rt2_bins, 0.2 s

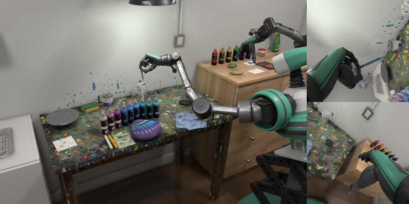R 426 62 362, 0 0 -100, 100 0 0, 96, tips 15 -12 123, 21 106 124, 4 106 125, -13 107 122, -28 104 102. L 716 584 285, 5 87 -49, -94 -12 -31, 0, tips 18 -37 106, 20 -54 108, 7 -45 63, -10 -43 56, -22 -42 51. Camera -598 1181 812, 79 -41 -45, -46 -89 0

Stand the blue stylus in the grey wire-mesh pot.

0 128 128 128 128 128 128 0 128 128 128 128 128 128 128 128 128 128 128 128 128 128 128 147 112 114 146 151 122 255 128 128 128 128 128 128 128 128 128 128 128 128 128 128 128
